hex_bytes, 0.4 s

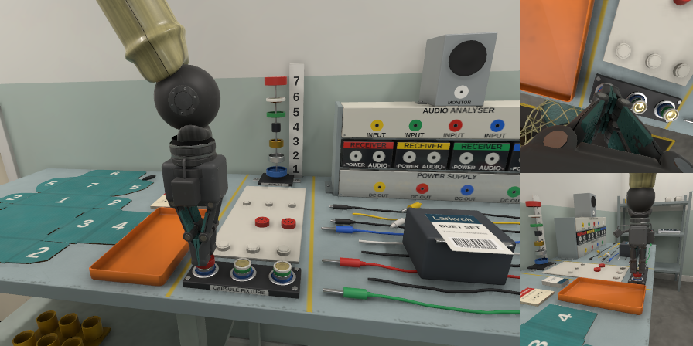R -96 263 422, 1 100 -1, 98 -1 -17, 0. Base. Camera 316, -1 31 95, 100 3 0

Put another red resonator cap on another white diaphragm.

8D28517B4800800800B24800800800
